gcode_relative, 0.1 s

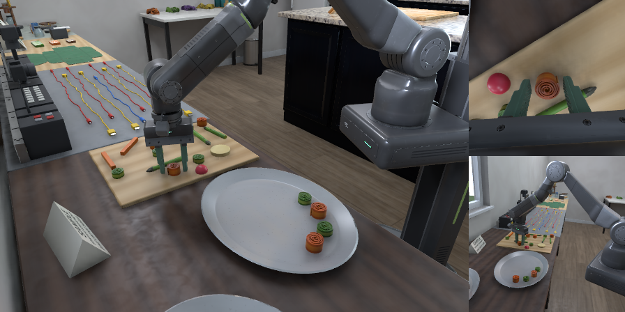R 680 52 30, 0 0 -100, 100 0 0, 44. Camera 631 793 461, -12 -87 -49, -99 15 -2

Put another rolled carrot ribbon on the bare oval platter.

G91 G1 X-0.4 Y-0.7 Z-0.2 A0.0 B0.0 C0.0 S40.8
